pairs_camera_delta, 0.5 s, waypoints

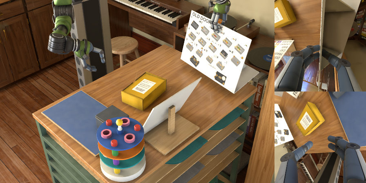R -194 -135 1736, 53 57 63, -78 62 9, 40, tips 0 -29 145, 12 28 147, -12 28 147. L 416 -322 1824, -9 89 44, 84 -17 52, 0, tips 0 8 145, 12 -7 146, -12 -6 147. Base. Camera 1160, -4 -80 -60

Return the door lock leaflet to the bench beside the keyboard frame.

R: position x=+1 y=-1 z=+0 grip=+1 thumb thumb_x=+0 thumb_y=+0 thumb_z=+0 index index_x=+0 index_y=+1 index_z=+0 middle middle_x=+0 middle_y=+0 middle_z=+0 | L: position x=-16 y=-12 z=+12 rotation rx=+0.3 ry=+0.3 rz=+0.2 grip=+1 thumb thumb_x=+0 thumb_y=-14 thumb_z=-6 index index_x=+0 index_y=+11 index_z=-5 middle middle_x=+0 middle_y=+14 middle_z=-7 | base forward=+0 left=+0 turn_left=+0.0
